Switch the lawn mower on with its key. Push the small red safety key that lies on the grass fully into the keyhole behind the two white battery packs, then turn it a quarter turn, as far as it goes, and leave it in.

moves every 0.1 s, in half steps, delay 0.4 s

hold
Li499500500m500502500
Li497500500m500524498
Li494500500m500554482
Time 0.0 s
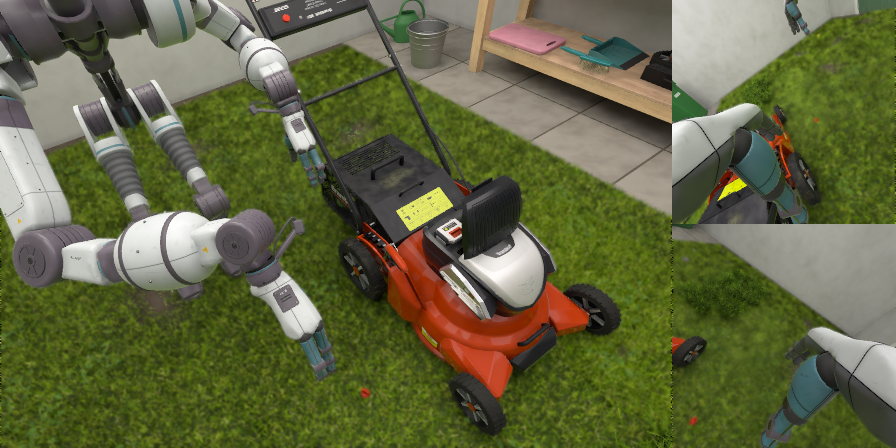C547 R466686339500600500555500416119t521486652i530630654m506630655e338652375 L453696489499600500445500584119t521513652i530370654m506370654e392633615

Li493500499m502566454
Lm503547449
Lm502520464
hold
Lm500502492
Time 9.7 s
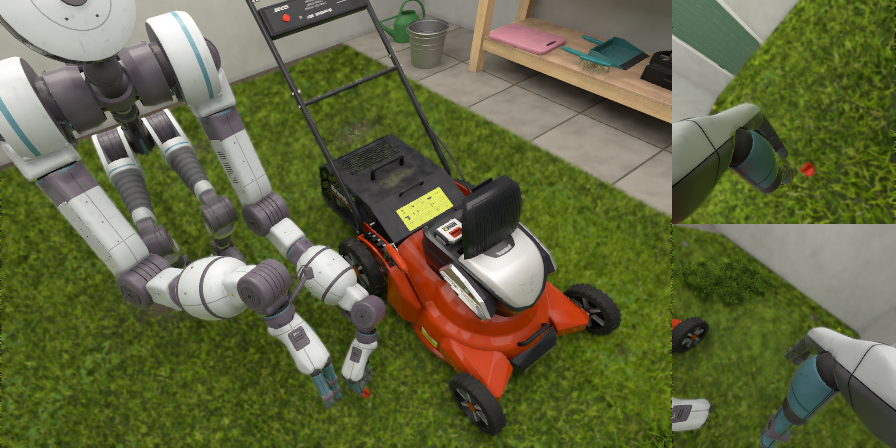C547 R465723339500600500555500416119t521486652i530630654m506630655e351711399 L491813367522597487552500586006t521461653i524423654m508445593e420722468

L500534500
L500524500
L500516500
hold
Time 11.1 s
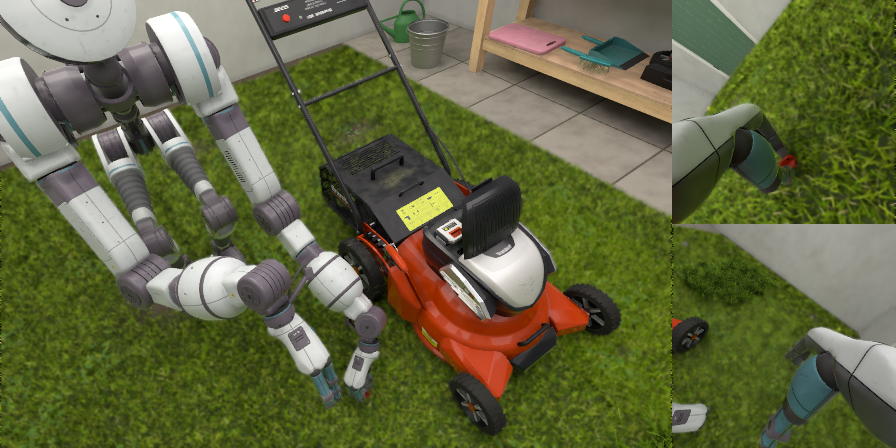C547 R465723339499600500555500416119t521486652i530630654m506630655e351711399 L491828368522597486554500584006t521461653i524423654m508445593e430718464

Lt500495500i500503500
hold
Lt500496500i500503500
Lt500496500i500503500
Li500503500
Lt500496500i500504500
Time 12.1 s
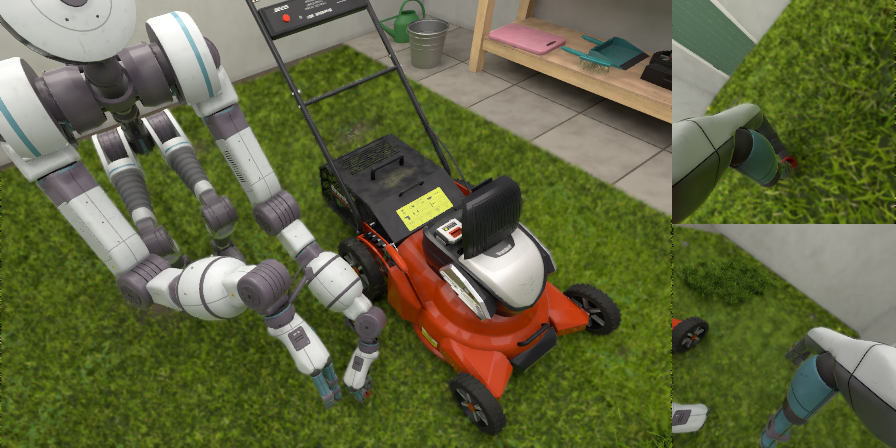C547 R465723339500600500555500416119t521486652i530630654m506630655e351711399 L491828368522597486554500584000t521453653i524428655m508445593e430718464

Lt501489496i502511496m500501496
Li502512496m500500496
Lm500500496
Lt502489496m500500496
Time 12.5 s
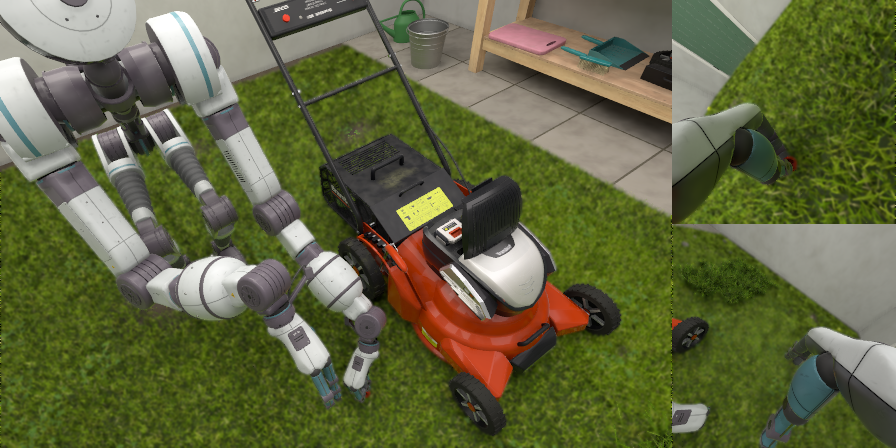C547 R465723339500600500555500416119t521486652i530630654m506630655e351711399 L491828368522597486554500584000t521451653i524430655m508445593e430718464

Lm500500496
Lm500500496
hold
Lm500500496
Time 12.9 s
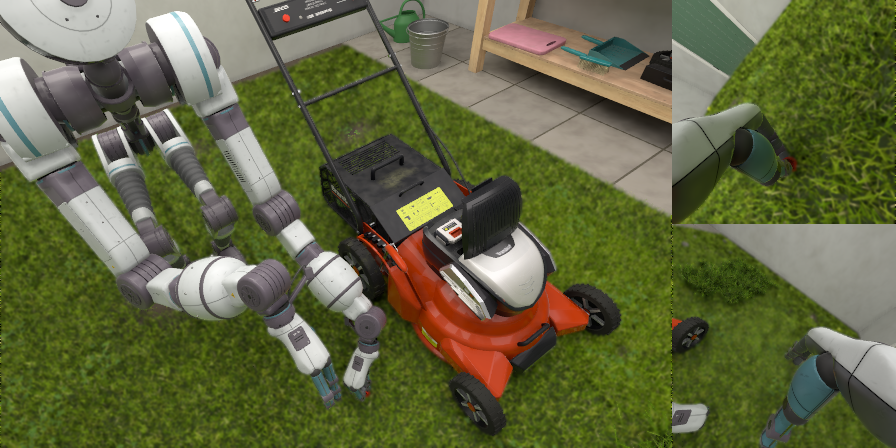C547 R465723339500600500555500416119t521486652i530630654m506630655e351711399 L491828368522597486554500584000t521451653i525431654m508445587e430718464

R502494499e505496511 L500494500e504494502
R502480499e515484529 L502480499m500499497e512476506
R501460502499500498500e519466541 L503460498e519454506
R501446502e519452541 L503446498e517442507
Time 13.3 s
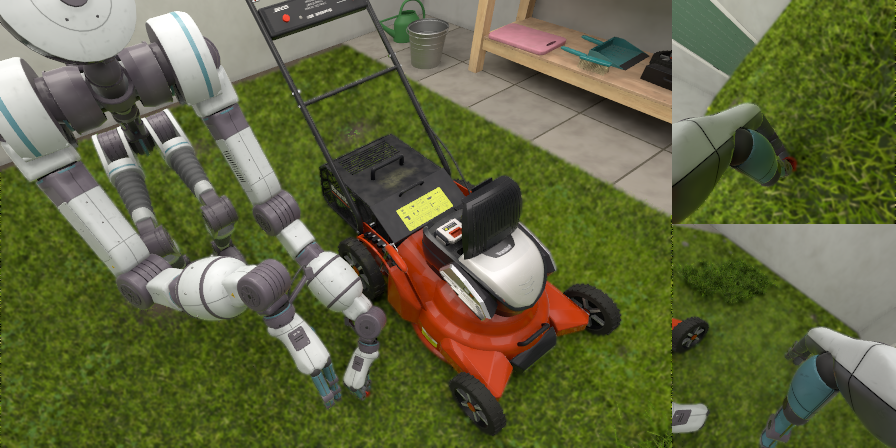C547 R465723339500600500555500416119t521486652i530630654m506630655e351711399 L491828368522597486554500584000t521452653i525431654m508445583e430718464

R500440500e522446538 L501440497e513442508
R500450500e517448532 L500450500500502500500e509442503
R500458500e511450526 L501460502e509440496
R499466498e507452524 L498464501e510438490
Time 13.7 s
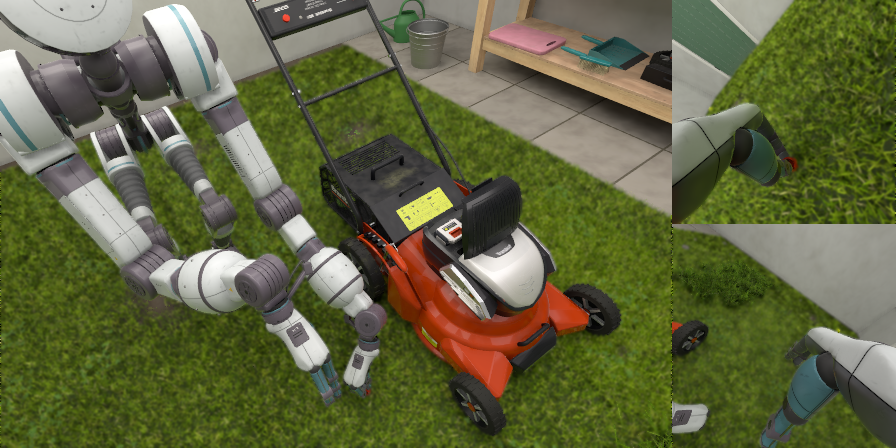C547 R466717339500600500555500416119t521486652i530630654m506630655e354708404 L491822367522597486554500584000t521452653i525431654m509444580e432713465

R500466500e509450528 L498464501e509436489
R500472500e509452530 L498470504e515430480
R499486503e509462530 L498486504501500502500e519434472
R499500503e509484523 L497500502e511466480
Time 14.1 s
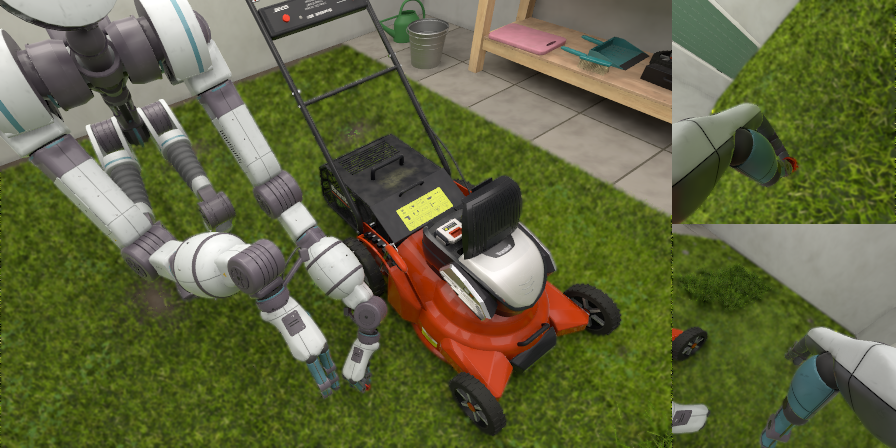C547 R466706339500600500555500416119t521486652i530630654m506630655e357696411 L491812367522596486554500584000t521452653i525431654m509444579e435700466

R500506500 Le501496497
hold
R500496500500500500500
L500498500
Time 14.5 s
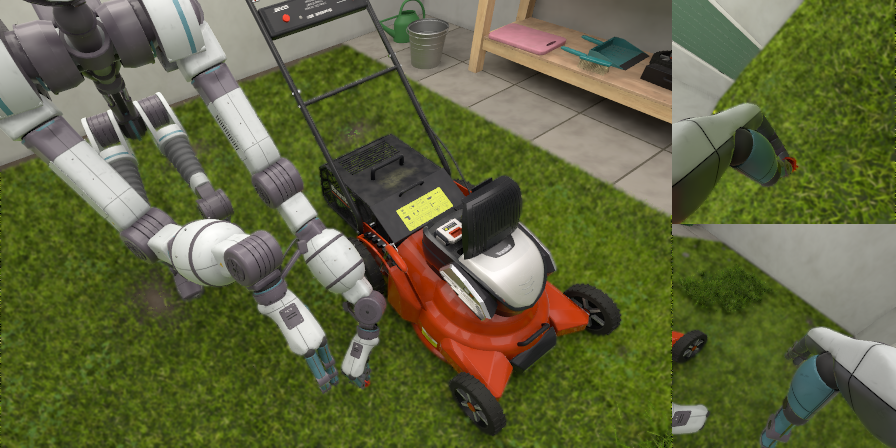C547 R466701339500600500555500416119t521486652i530630654m506630655e359686417 L491807368522597486554500584000t521452653i525431654m509444579e438686461

L500498500
L502494499
L507486495
L509476492501502497500
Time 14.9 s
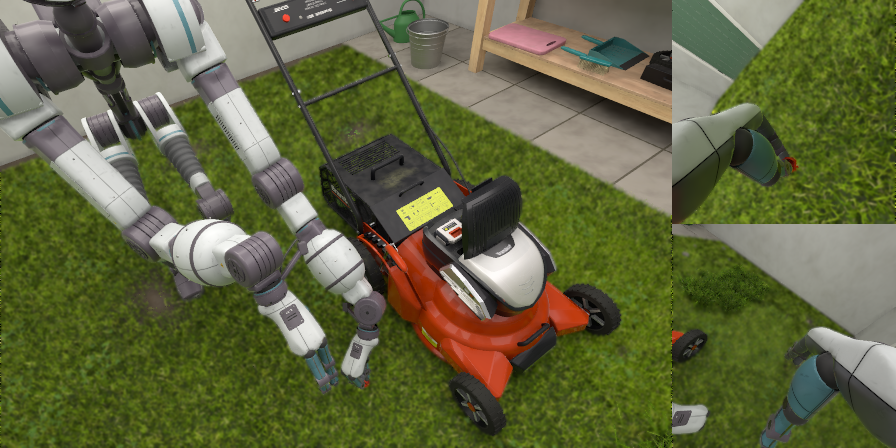C547 R465702339500600500555500416119t521486652i530630654m506630655e360686418 L491807368521597486554500584000t521452653i525431654m509444579e438686461

L512464489501506497500e493504507
L518452490502506499500e493506507
L526440492502506499500e492508510
L530432501502508499500e493512517
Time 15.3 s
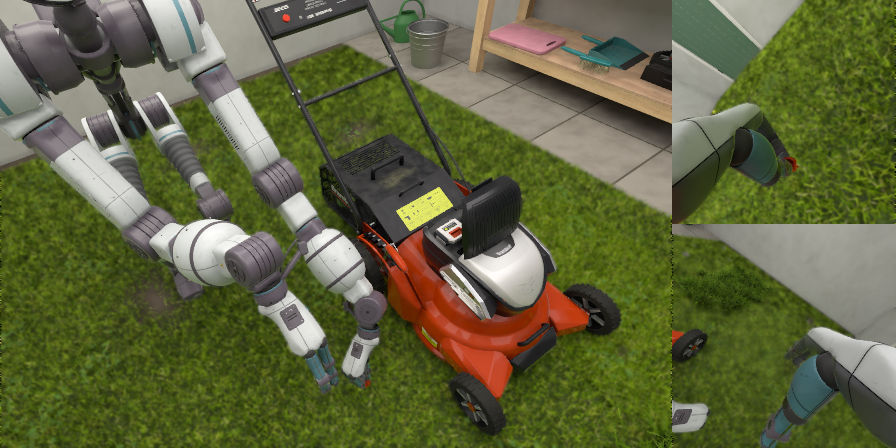C547 R466702339500600500555500416119t521486652i530630654m506630655e360686418 L492805367522597486554500584000t521452653i525431654m509444579e438686462

L536420507501508497500e494510519
L544410518502506496500e493510522
L546406531502506496500e493512522
L549404546503506498500e493512525
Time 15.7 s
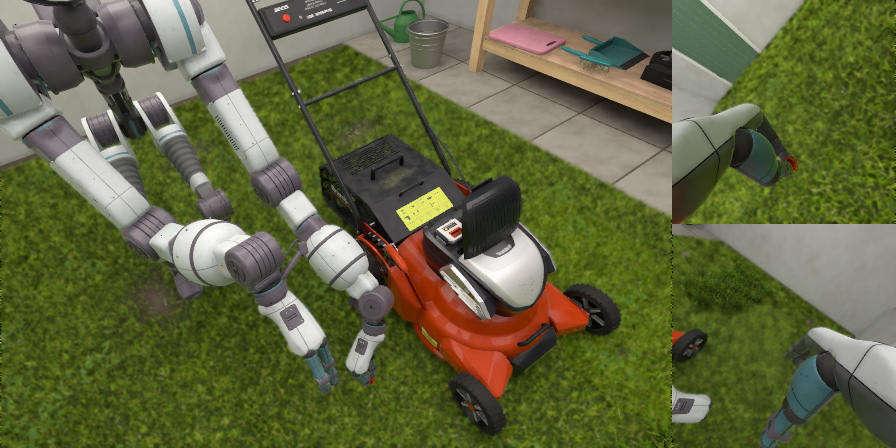C547 R466702339500600500555500416119t521486652i530630654m506630655e360686418 L496794365523596486558498581000t521452653i525431654m509444579e436688464

L550404558503504498500e493512525
L550406568e492512527
L544410574501500497500e492512527
L539416580502500496500e491512528
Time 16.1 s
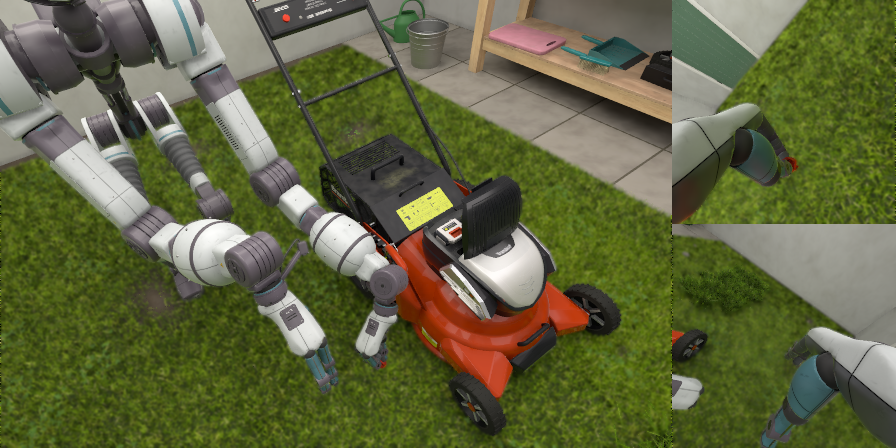C547 R466702339500600500555500416119t521486652i530630654m506630655e360686418 L505774371525596485563496578000t521452653i525431654m509444579e434691469

L533424579503498498500e492510523
L525434575504496499500e492510520
L520444567e493508517
L514456556502498499500e495506513
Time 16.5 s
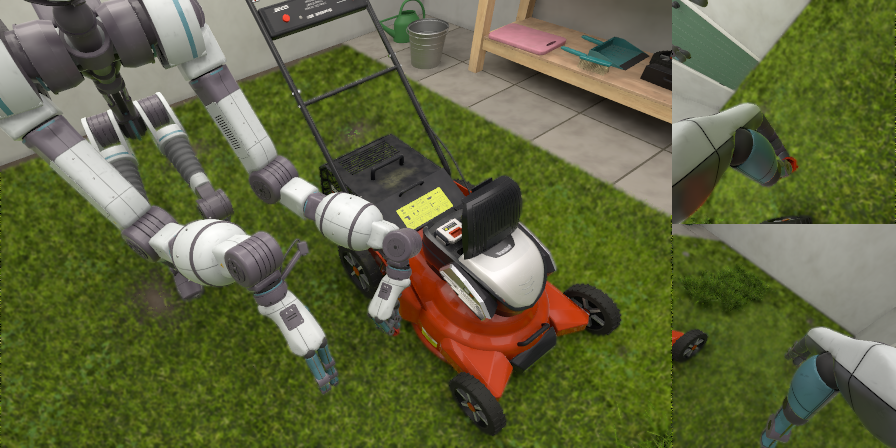C547 R465702339500600500555500416119t521486652i530630654m506630655e360686418 L514757384526595485563494577000t521452653i525431654m509444579e432694476

L510470539502498499500e495504511
L504482524e499502506
L502492510
hold
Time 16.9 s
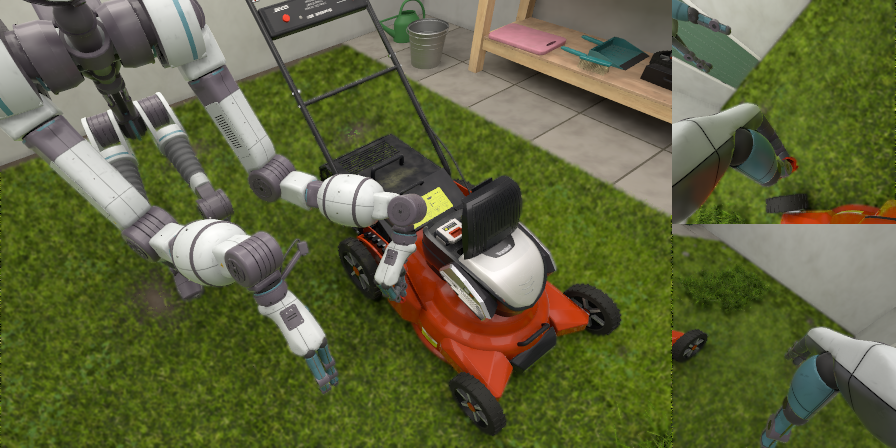C547 R466702339500600500555500416119t521486652i530630654m506630655e360686418 L520740402529595487562492578000t521452653i525431654m509444579e430696481

hold
L507488517503498498500e510500525
L515474539506496498500e526500555
L522462560508494497500e541498584
